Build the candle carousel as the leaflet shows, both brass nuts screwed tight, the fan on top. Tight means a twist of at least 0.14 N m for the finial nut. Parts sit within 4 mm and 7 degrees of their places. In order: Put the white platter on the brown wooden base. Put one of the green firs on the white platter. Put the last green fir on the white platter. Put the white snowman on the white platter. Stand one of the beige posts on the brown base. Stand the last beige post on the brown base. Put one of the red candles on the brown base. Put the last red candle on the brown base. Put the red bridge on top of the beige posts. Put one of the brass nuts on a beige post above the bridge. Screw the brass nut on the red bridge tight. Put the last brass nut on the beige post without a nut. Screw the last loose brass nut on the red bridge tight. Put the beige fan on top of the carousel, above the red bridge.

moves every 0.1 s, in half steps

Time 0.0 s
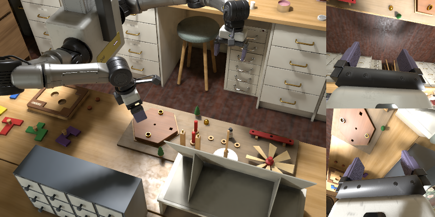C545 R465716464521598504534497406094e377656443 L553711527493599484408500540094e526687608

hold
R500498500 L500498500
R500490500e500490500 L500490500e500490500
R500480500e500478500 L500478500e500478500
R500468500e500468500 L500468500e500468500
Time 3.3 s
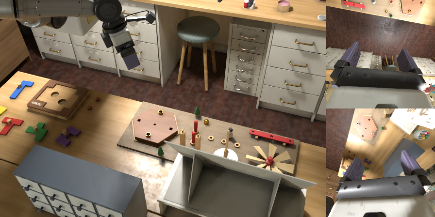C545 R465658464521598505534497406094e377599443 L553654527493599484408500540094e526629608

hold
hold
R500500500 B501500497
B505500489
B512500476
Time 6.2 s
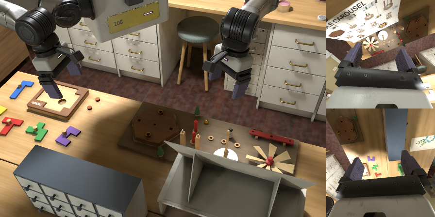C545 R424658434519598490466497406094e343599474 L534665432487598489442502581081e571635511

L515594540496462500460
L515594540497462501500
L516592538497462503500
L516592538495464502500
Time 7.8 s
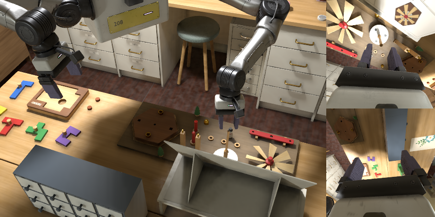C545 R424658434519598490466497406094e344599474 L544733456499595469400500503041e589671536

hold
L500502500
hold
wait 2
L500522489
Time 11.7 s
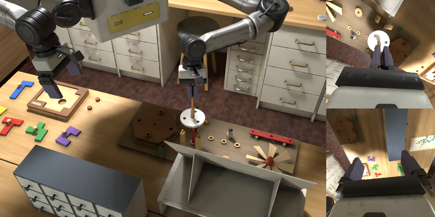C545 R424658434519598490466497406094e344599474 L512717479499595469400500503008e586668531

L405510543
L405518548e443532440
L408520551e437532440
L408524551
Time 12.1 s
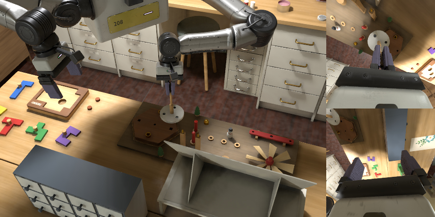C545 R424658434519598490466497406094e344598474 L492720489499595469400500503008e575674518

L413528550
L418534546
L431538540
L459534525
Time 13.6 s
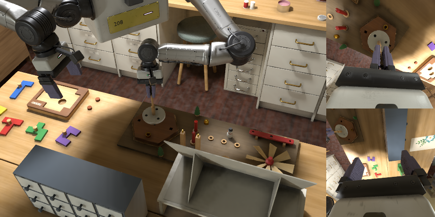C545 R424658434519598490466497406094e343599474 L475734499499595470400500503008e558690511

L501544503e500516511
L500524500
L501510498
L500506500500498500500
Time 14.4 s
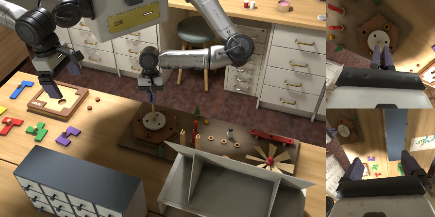C545 R424658434519598490466497406094e343599474 L475742499499595470400500502008e558693513

L499522502
L500520500
L500512500
hold
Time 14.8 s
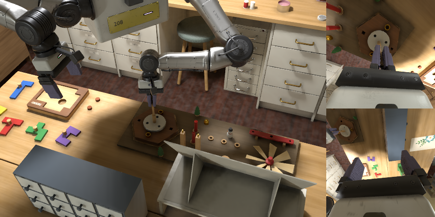C545 R424658434519598490466497406094e344599474 L475745499499595469400500502008e557695514

hold
L502504501500500500535
hold
hold
L500504500
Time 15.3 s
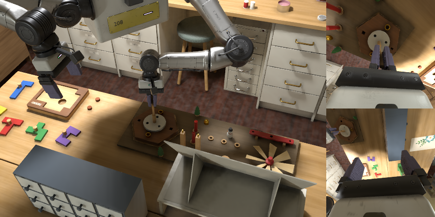C545 R424658434519598490466497406094e344599474 L476745499499595469400500502015e558695514

hold
hold
hold
hold
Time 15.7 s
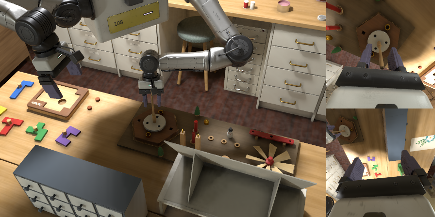C545 R424658434519598490466497406094e343599474 L475745499499595469400500502043e557695514

hold
hold
L500486504
L500462513
L501462526502496501500
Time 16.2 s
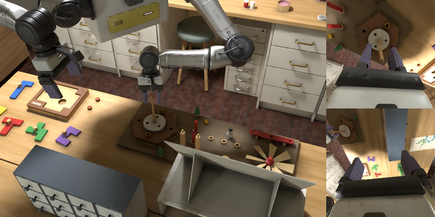C545 R424658434519598490466497406094e343599474 L475740500499595469400500502043e558694514

L501494543506486502500e498516510
L513524556507476505500e508532531
L533536560509470505500
L557536553509466504500
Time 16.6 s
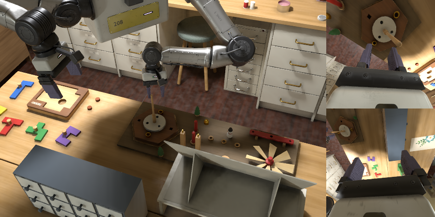C545 R424658434519598490466497406094e343599474 L480745512501597475401497484043e560699520

L571532544509466504500
L578528531507466503500e567498577
L580528521507464503500e565490576
L576530514507464503500e558488573
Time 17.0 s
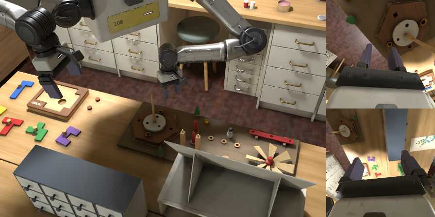C545 R424658434519598490466497406094e343598474 L496751518504598481409496459043e574700536

L575532511507464503500e552486571
L574534509508466501500
L571536505508466501500
L564540505506464500500
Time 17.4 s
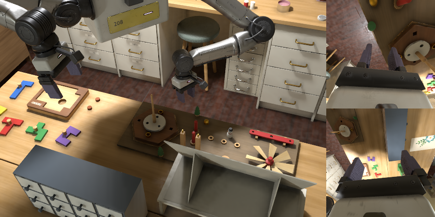C545 R424658434519598490466497406094e343599474 L512758519507599488422498437043e583698550

L556544504506464500500
L540540502504472500500
L522530498
L507520498
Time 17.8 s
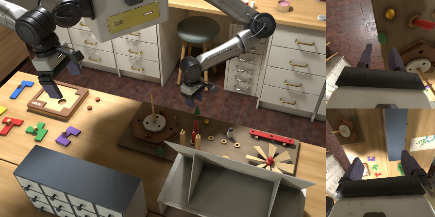C545 R424658434519598490466497406094e343599474 L519766520509599492434500425043e585698558

L501510498
L498504499
Le500496494
L500502500
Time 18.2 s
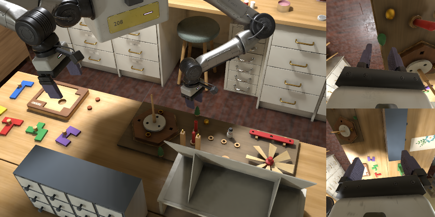C545 R424658434519598490466497406094e344598474 L519767519509599492433500425043e585699558

hold
hold
hold
L503522497
L506542496500498500500
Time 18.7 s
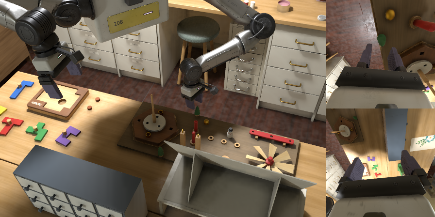C545 R424658434519598490466497406094e344598474 L519769519509599492433500425043e585699557

L504550495
L504544495
L503532497
L503518499
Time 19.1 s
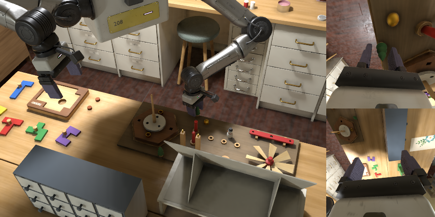C545 R424658434519598490466497406094e344598474 L520778518509599492434500425043e583702558

L501508498
hold
L500500500
hold
L500500500500500500480
L500500500
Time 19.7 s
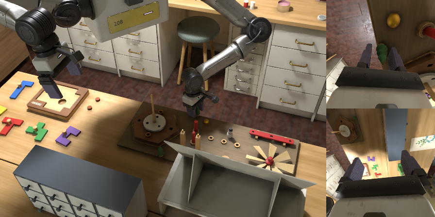C545 R424658434519598490466497406094e344598474 L520779518509599492434500425043e582703558

hold
hold
hold
hold
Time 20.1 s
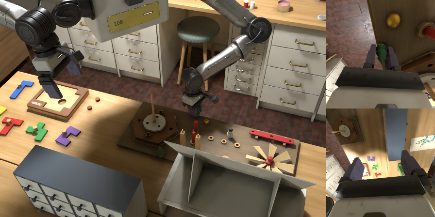C545 R424658434519598490466497406094e344598474 L520779518509599492434500425025e582703558

L500496500
L496472500e508488490
L487448500500502500497e510482485
L459442502500504500500e493496472
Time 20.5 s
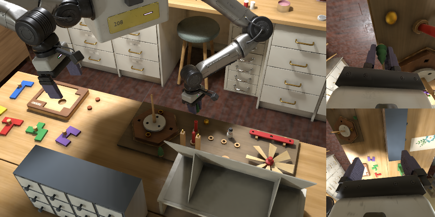C545 R424658434519598490466497406094e343599474 L519773518509599492433500425025e584701557

L428450505502506501500
L407460503500508500500
L403466502501506498500
L399470501501506498500e430542435
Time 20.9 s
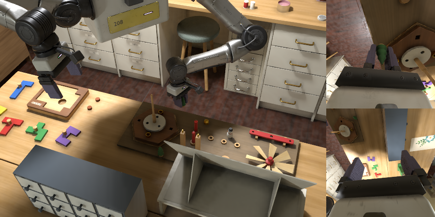C545 R424658434519598490466497406094e344598474 L502764519509599492430500428025e575707547

L400472494500506500500e423538432
L402476489e417530430
L403478480502504501500e417510415
L407482463e417486402
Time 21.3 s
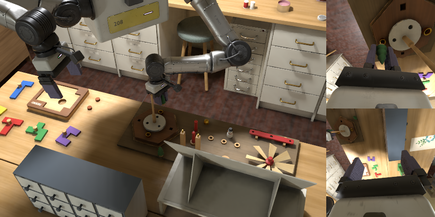C545 R424658434519598490466497406094e344598474 L481759517509599492428501431025e558712531

L418488450e421476408
L438496449e440484439
L459504455
L480514463
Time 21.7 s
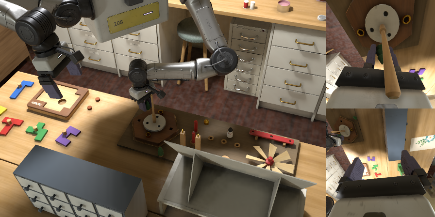C545 R424658434519598490466497406094e344599474 L467758507509599492427501431025e544709517

L492522471
L497530480
L500534487
L500530494
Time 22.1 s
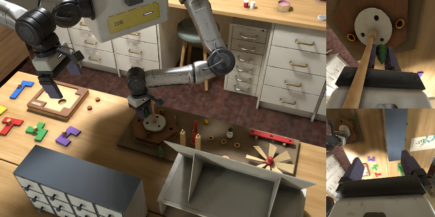C545 R424658434519598490466497406094e344599474 L466764502509599492427501431025e542710517

L501522498
L501514498
L500508500
hold
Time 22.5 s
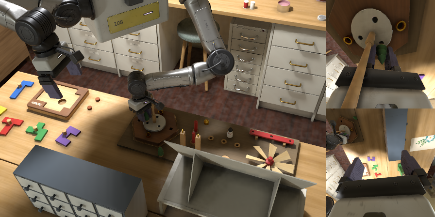C545 R424658434519598490466497406094e343599474 L466767502509599492427501431025e542712518

L500502500
hold
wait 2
L501504498497500497500
L503508497495500496500
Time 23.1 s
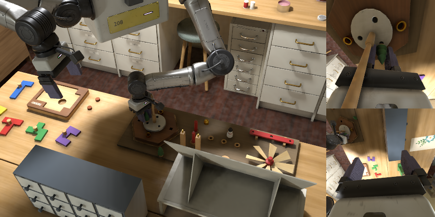C545 R424658434519598490466497406094e343599474 L466768501509599491427501431025e542712518

L501508496497500497500
L501506498
L500506500
L500508500
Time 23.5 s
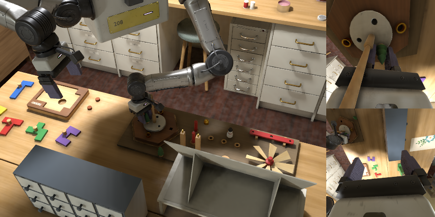C545 R424658434519598490466497406094e344599474 L466769501511599490427501431025e541712518

L500510500
L500510500
L499508502
L500504500
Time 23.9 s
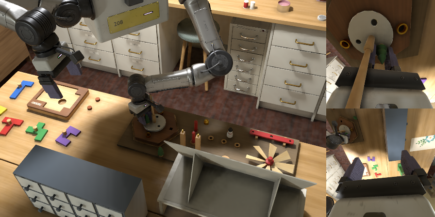C545 R424658434519598490466497406094e344599474 L466771501511599490427501431025e541713519

hold
hold
L500502500500500500511
hold
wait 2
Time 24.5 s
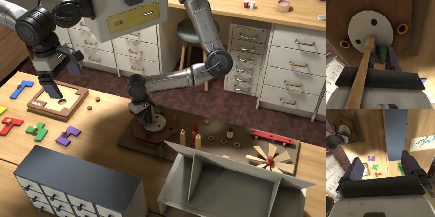C545 R424658434519598490466497406094e344599474 L466771501511599490427501431031e541713519

hold
hold
L495488507
L484468515
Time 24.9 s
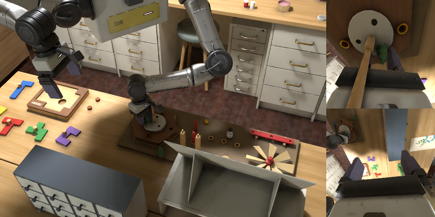C545 R424658434519598490466497406094e344599474 L466771501511599490427501431036e541713519

L474452518499506502500e487488482
L471448515499514502500
L474450505499524502500
L475454493499532502500
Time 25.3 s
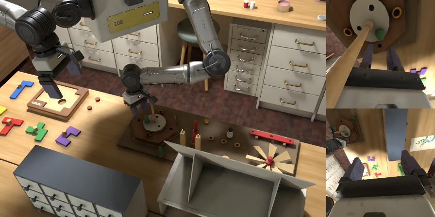C545 R424658434519598490466497406094e344598474 L460760504508599488421500439036e538710514

L481462476499536502500
L489476462497536503500
L497490452497536503500
L505498446497538503500
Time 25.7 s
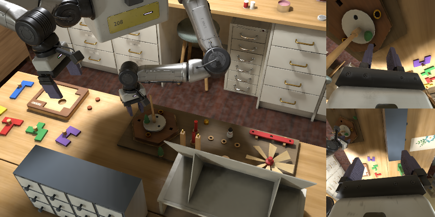C545 R424658434519598490466497406094e344598474 L458755497503599485408497462036e537703508

L511500442495538502500
L516502442495536502500
L522504446496536500500e523462485
L529506451494536500500e530462490
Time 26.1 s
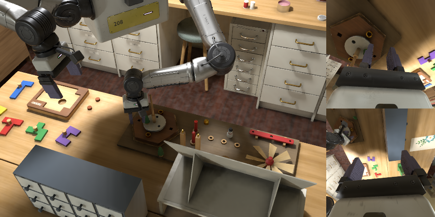C545 R424658434519598490466497406094e343599474 L460755487498598482401495485036e541695505

L537508458493536502500e536466496
L543512465493536502500
L547512466492536499500
L546514468492536499500
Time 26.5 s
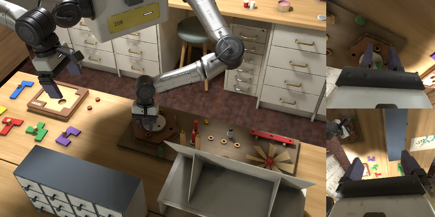C545 R424658434519598490466497406094e343599474 L468757478493597479401495512036e549689505

L545516470492536499500
L545518472492536499500
L540522472492536499500
L533526474490536498500
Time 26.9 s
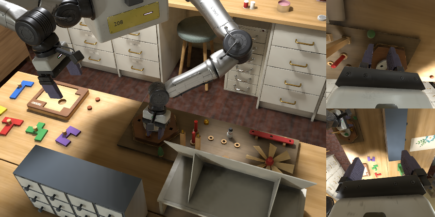C545 R424658434519598490466497406094e343599474 L478761471486596475409498541036e556684506

L523528479492528499500e506490500
L508524486496514500500
L498518493
L498512499
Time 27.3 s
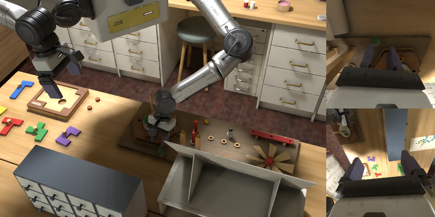C545 R424658434519598490466497406094e344598474 L481766468483595473415500552036e556684507

L500506500
hold
hold
hold
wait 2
